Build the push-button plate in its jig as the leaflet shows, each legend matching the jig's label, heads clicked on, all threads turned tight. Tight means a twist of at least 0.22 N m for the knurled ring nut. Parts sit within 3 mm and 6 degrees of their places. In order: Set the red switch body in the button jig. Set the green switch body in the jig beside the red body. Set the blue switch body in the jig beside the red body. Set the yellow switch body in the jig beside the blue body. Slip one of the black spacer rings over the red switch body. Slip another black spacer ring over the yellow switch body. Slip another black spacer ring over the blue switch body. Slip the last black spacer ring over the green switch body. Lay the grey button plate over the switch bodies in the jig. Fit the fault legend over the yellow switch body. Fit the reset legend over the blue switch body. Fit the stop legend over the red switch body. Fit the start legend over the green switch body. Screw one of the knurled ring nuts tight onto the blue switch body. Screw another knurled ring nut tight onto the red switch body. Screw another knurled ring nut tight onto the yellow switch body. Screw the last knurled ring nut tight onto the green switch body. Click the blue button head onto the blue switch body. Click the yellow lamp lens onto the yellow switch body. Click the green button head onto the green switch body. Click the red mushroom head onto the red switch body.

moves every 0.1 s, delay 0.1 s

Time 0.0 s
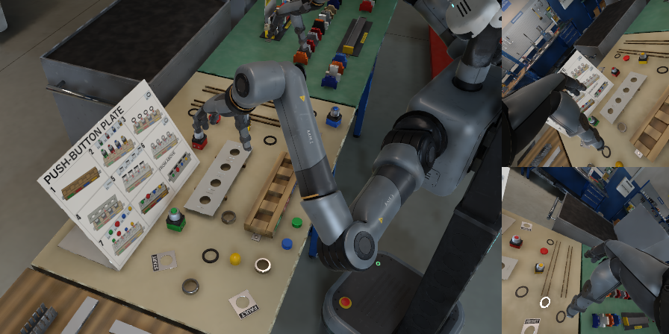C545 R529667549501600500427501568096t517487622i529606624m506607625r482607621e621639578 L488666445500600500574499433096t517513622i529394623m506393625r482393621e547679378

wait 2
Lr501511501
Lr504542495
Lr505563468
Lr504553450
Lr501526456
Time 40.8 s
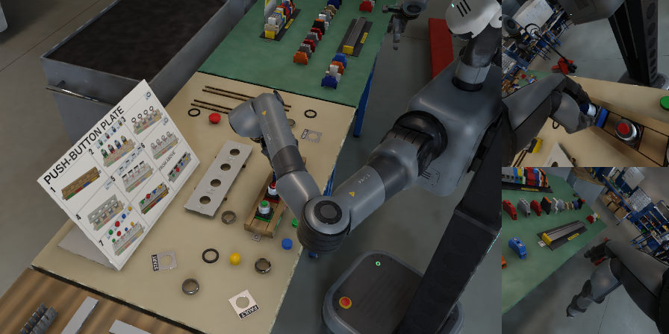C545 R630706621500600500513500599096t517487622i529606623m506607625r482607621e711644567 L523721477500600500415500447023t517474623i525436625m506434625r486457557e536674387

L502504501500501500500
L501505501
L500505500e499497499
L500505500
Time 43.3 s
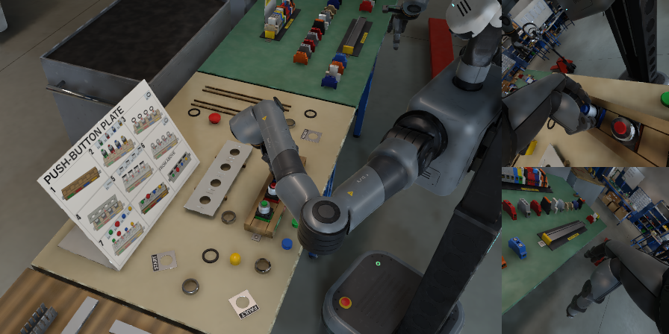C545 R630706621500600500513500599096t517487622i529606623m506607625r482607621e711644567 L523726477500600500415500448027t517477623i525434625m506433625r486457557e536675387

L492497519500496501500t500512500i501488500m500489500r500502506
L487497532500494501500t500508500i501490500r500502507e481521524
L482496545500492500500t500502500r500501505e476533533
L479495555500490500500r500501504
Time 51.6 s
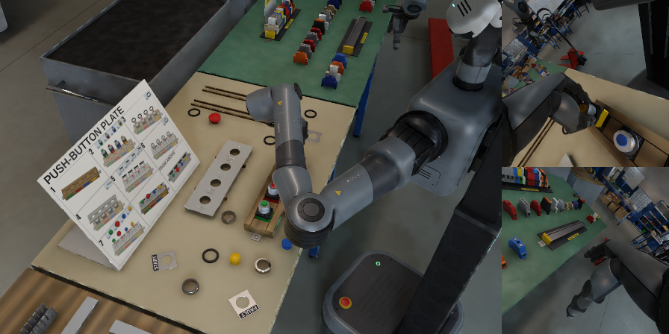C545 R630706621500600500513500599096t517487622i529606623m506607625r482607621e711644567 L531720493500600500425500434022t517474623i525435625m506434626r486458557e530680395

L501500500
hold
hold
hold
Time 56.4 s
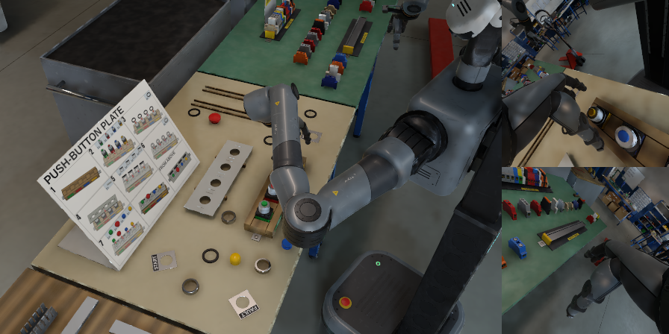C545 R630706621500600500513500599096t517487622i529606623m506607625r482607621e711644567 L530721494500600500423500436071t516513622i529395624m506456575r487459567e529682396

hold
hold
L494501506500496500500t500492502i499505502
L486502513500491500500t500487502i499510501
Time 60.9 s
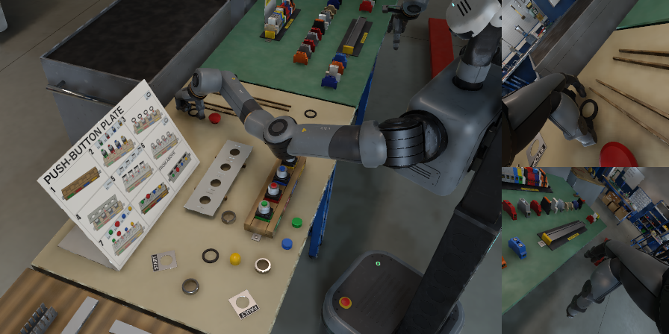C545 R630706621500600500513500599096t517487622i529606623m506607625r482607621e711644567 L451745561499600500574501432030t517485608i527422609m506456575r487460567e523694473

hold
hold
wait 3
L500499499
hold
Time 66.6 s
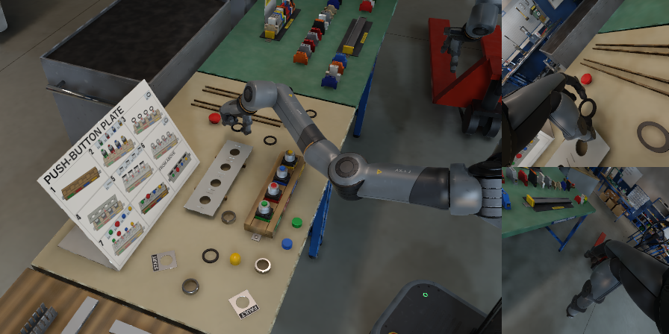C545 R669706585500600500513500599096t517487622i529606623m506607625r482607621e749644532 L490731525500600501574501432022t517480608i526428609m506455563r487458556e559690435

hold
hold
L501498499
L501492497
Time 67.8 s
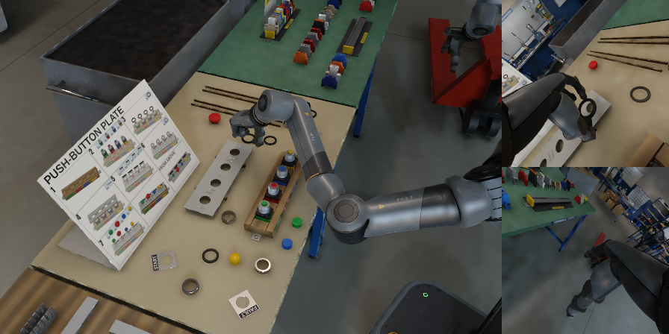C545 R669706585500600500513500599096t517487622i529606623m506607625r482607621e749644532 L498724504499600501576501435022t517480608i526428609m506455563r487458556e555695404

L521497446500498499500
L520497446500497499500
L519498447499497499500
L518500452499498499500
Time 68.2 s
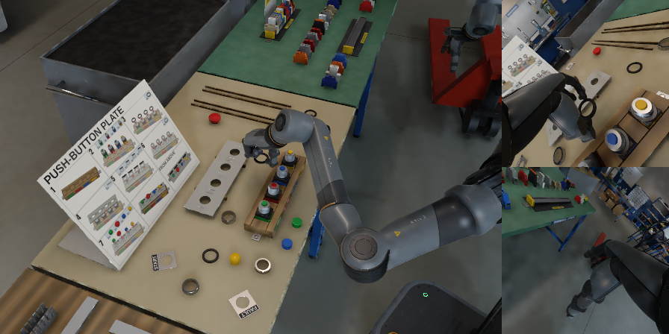C545 R669706585500600500513500599096t517487622i529606623m506607625r482607621e749644532 L508722478499600501579502438022t517480608i526428609m506455563r487458556e559693379

L516501460499498499500
L511503473
L506506485
L502506493
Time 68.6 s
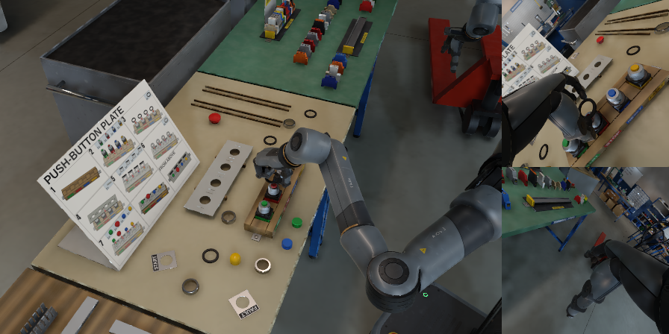C545 R669706585500600500513500599096t517487622i529606623m506607625r482607621e749644532 L515722461499600501580501441022t517480608i526428609m506455563r487458556e567686362

L500504498
hold
L500500500
hold
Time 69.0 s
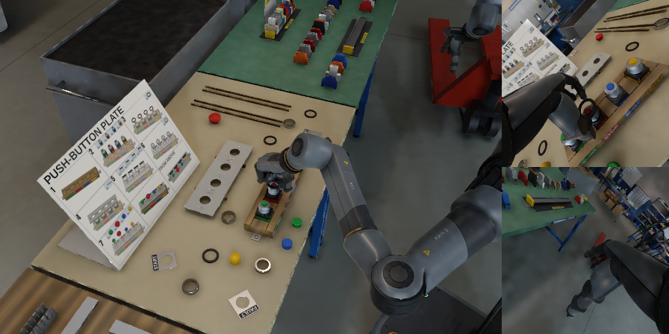C545 R669706585500600500513500599096t517487622i529606623m506607625r482607621e749644531 L516724460499600500580501440022t517480608i526428609m506455563r487458556e568686361

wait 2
L499500499
L498501497
L498502496
L499502498
L499503499
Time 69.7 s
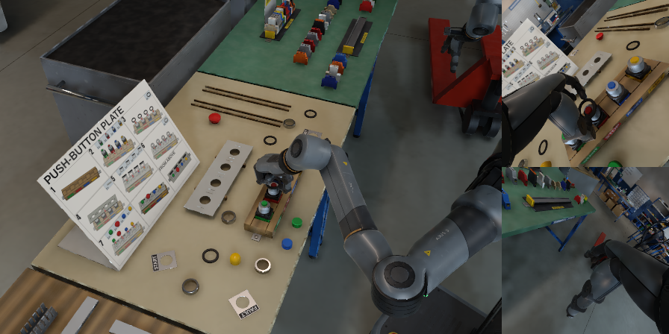C545 R669706585500600500513500599096t517487622i529606623m506607625r482607621e749644531 L515724459499600500580501440022t517480608i526428609m506455563r487458556e569686360

L500504500
L500504500500500499500
L500503500
L500503500
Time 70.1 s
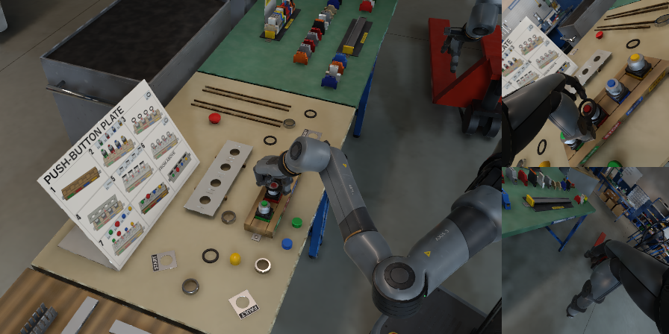C545 R669706585500600500513500599096t517487622i529606623m506607625r482607621e749644531 L515725459500600500580500440022t517480608i526428609m506455563r487458556e569686360

L500503499
L500503499
L499503499
L499505500
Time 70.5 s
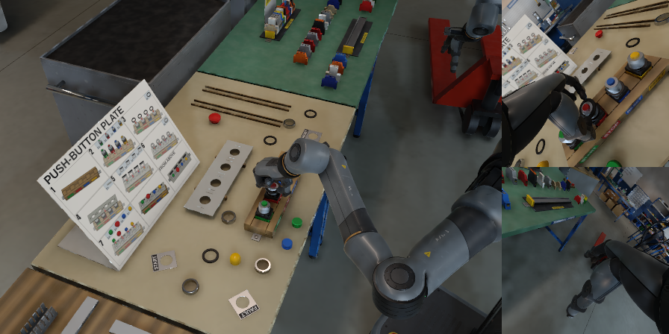C545 R669706585500600500513500599096t517487622i529606623m506607625r482607621e749644531 L515727458500600500580500440022t517480608i526428609m506455563r487458556e569687360

L500505500
L500505500
L500506500
L500506501
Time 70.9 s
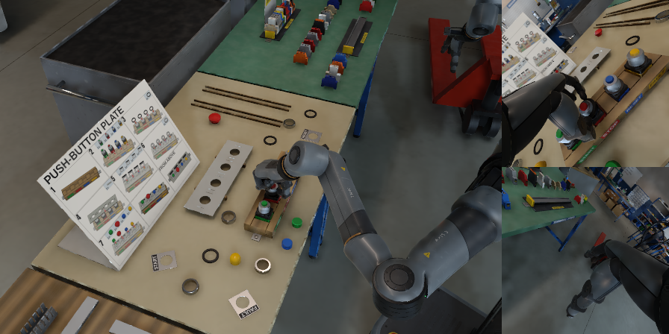C545 R669706585500600500513500599096t517487622i529606623m506607625r482607621e749644531 L515729458500600500580500440022t517480608i526428609m506455563r487458556e569688360

L500505501
L500505500
L500504500
L500500500
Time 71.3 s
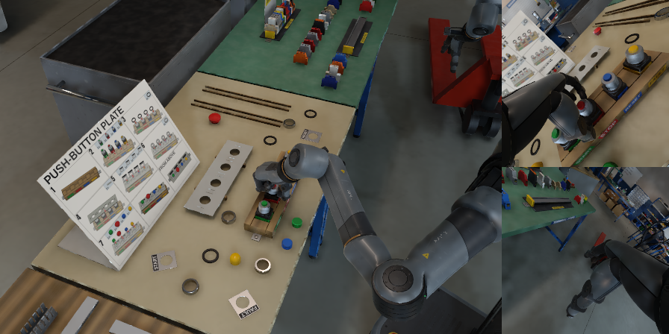C545 R669706585500600500513500599096t517487622i529606623m506607625r482607621e749644531 L515731459500600500580500440022t517480608i526429609m506455563r487458556e569689360

L500500500500500500500
hold
hold
hold
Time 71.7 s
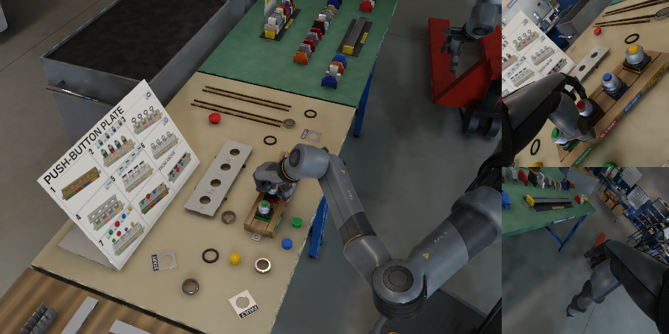C545 R669706585500600500513500599096t517487622i529606623m506607625r482607621e749644531 L515731459500600500580500440022t517480608i526429609m506455563r487458556e570689360

hold
L500499499t501495499i499504500r500499500
Lt501498500i500502500
L500498500t500501500i500500499r500501500
L500498500t500502500i500499499r500501500
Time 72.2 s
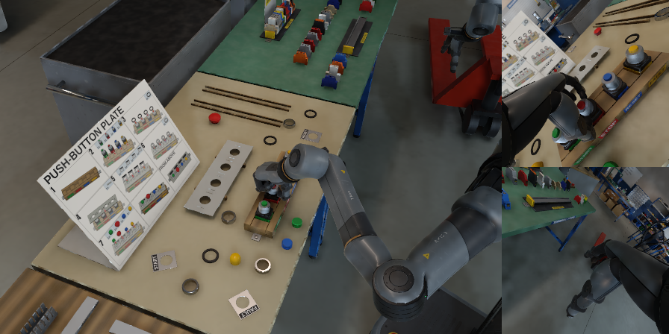C545 R669706585500600500513500599096t517487622i529606623m506607625r482607621e749644531 L515730459500600500580500440022t517480608i526429609m506455563r486457556e570689360

L500497500t499503500i500498500
L500495500t500504500i501495500m500501502r500500502
L500487500t500504500i500494500m500501507r500501505
L501479502500501500500m500502507r500501505
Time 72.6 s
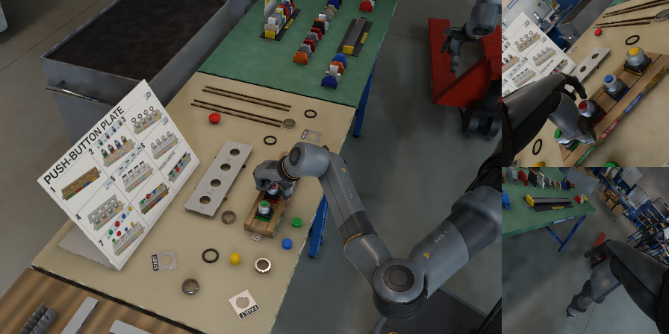C545 R669706585500600500513500599096t517487622i529606623m506607625r482607621e749644531 L515729459500600500580500440027t517484608i526426609m506455564r487458557e569688360

L505472514500504500500m500501507r500501506
L510470527500507500500m500500506r500501505
L515480543500510500500r500500504
L519493555500511500500r500500503
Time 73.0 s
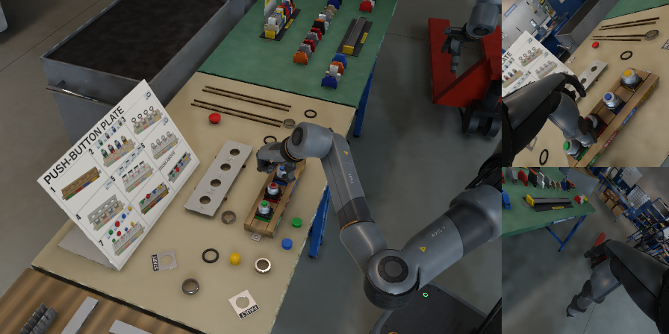C545 R669706585500600500513500599096t517487622i529606623m506607625r482607621e749644531 L518717466500600501576501435030t517486608i527422608m506457573r487460565e566686364

L521500561500511500500
L521502562500511500500
L522503561500511500500
L522503560501511501500
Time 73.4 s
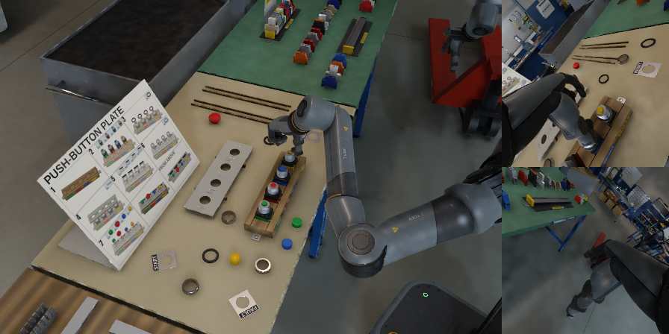C545 R669706585500600500513500599096t517487622i529606623m506607625r482607621e749644531 L526717493500600500564499423030t517486608i527422608m506456574r487460567e557692385

L522503560501511501500
L521503560501511500500
L521503561501512500500
L521504560501511500500
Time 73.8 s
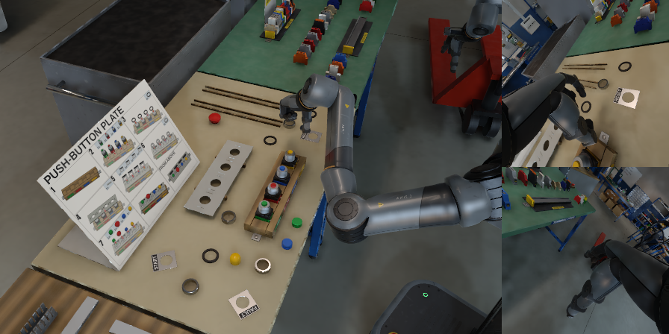C545 R669706585500600500513500599096t517487622i529606623m506607625r482607621e749644531 L536719519500600500550499413030t517486608i527422608m506456574r487460567e555696409

L521504560501511500500
L521504560501511501500e513490553
L520509559501511501500e517489551
L518517554501511500500
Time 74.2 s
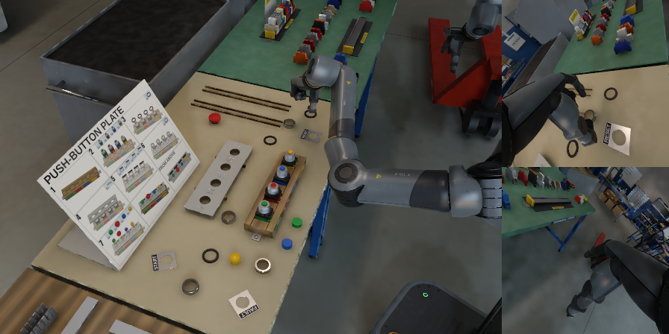C545 R669706585500600500513500599096t517487622i529606623m506607625r482607621e749644531 L545721545500600499534499406030t517486608i527422608m506456574r487460567e559693432

L513530540501510500500
L506538523501508500500
L501533508
L499523501502502500500
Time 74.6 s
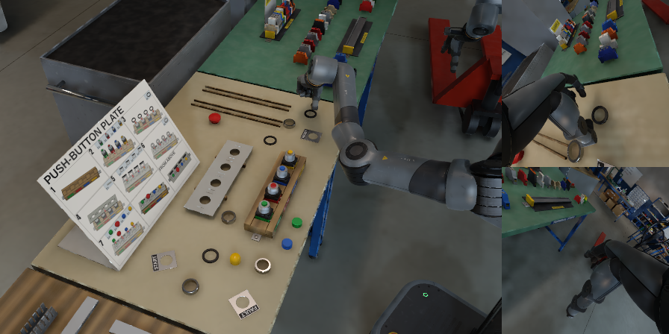C545 R669707586500600500513500599096t517487622i529606623m506607625r482607621e749644531 L550734560500600499521499402030t517486608i527422608m506456574r487460567e568692448

L498512499
L499506499
hold
hold
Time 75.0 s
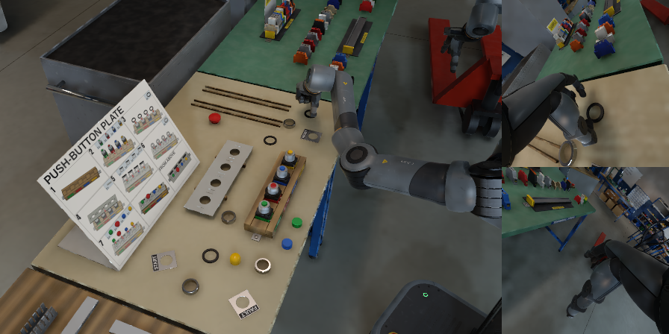C545 R669706585500600500513500599096t517487622i529606623m506607625r482607621e749644531 L550738560500600500520500402030t517486608i527422608m506456574r487460567e569695448

hold
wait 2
L501506500499500499500
L501511500
L501513500
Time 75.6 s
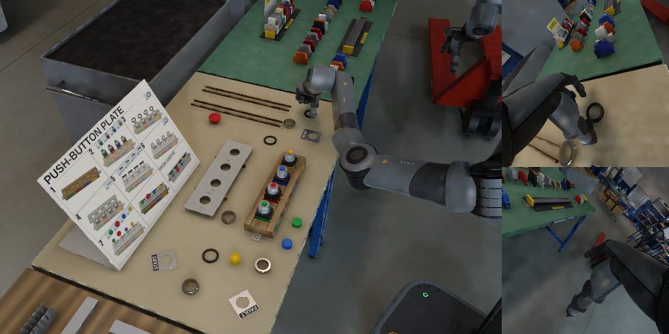C545 R669706585500600500513500599096t517487622i529606623m506607625r482607621e749644531 L550739560500600500520500402030t517486608i527422608m506456574r487460567e569695448

L501511500
L501509500
L500507500
L500504500
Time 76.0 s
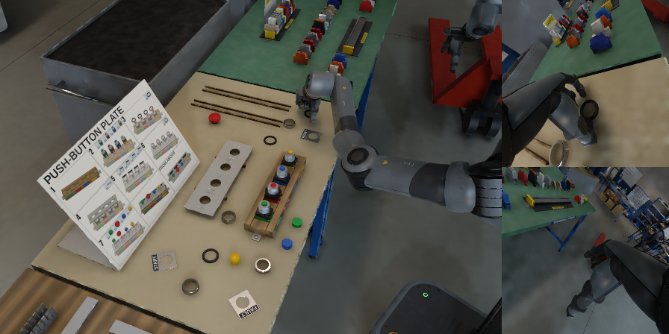C545 R669706585500600500513500599096t517487622i529606623m506607625r482607621e749644531 L550744560501600499520499402030t517486608i527422608m506456574r487460567e571697449

hold
hold
Lt501495500i500505501
hold
L500500500t500495500
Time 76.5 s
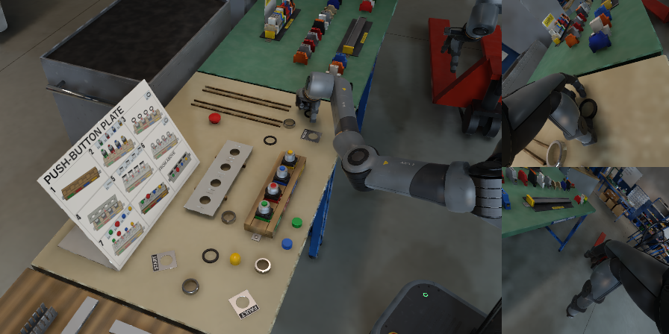C545 R669706585500600500513500599096t517487622i529606623m506607625r482607621e749644531 L550745560501600499520499402027t517484608i527424609m506456574r487460567e571697449

Lt500497500i500505500
Lt500497500i500505500
Lt500501499i500501499
Lt500499499i500502499m500500499r500500499
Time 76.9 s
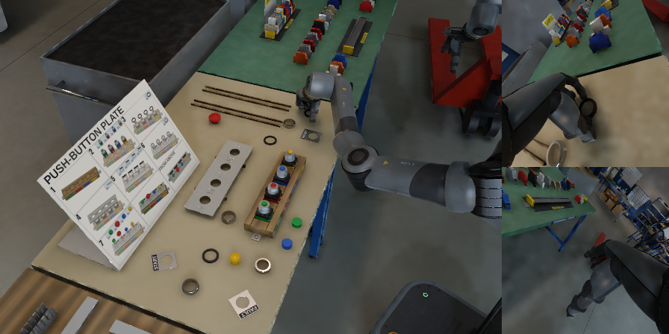C545 R669706585500600500513500599096t517487622i529606623m506607625r482607621e749644531 L550745560501600500520499402022t517481608i526428609m506456574r487460567e571697449

Lt501498499i500503498m500500497r500500497
Lt501496499i500504499
Lm500500497r500500497
Lm500500497r500500497
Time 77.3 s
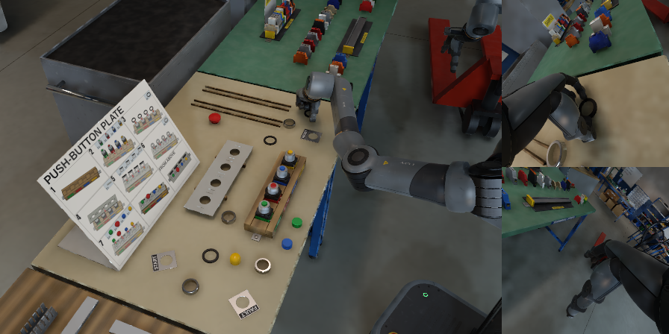C545 R669706585500600500513500599096t517487622i529606623m506607625r482607621e749644531 L550745560501600499520499402022t517481607i526428608m506456572r487460564e571697449

Lm500500497r500500497
Lt500496499i499505499m500500497r500500497
hold
Lm500500497r500500497
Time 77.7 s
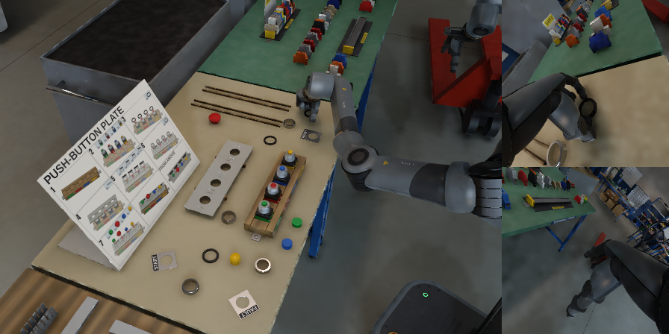C545 R669706585500600500513500599096t517487622i529606623m506607625r482607621e749644531 L550745560501600500520499402022t517480608i526428609m506456569r487460561e571697449

hold
hold
L500499500m500499498r500499499
L500497500
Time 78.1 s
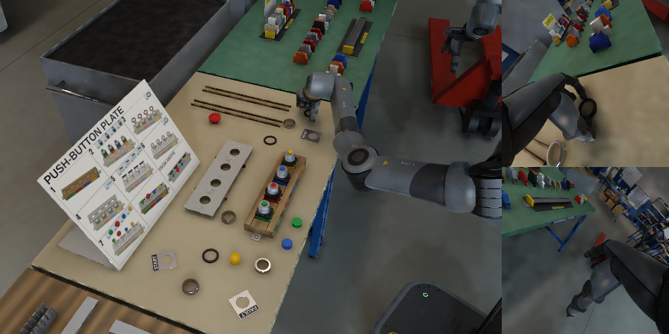C545 R669706585500600500513500599096t517487622i529606623m506607625r482607621e749644531 L550745560501600500520499402021t516480608i526429609m506456566r487460558e571697449

L499493500t501495499i499506499m500499498r500499499
L500489499
L500484498
L499480496500499500500r500499499
